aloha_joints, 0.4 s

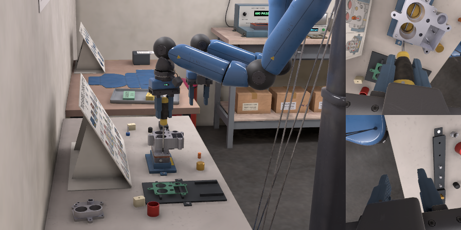R joints 0 -11 121 0 -110 -90, 360 -215 177, 0 0 -100, 100 0 0, 46. L joints -23 22 86 0 -108 -56, 525 27 205, 0 0 -100, -98 -19 0, 28. Torso joints 845. Base. Camera 749 1764 746, -14 -94 -30, -99 14 2
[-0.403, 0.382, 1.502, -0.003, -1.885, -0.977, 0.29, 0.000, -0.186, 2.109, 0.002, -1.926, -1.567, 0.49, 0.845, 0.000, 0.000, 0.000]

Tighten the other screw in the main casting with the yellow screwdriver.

[-0.400, 0.389, 1.491, -0.001, -1.883, -0.024, 0.00, 0.000, -0.186, 2.109, 0.002, -1.926, -1.568, 0.49, 0.845, 0.000, 0.000, 0.000]
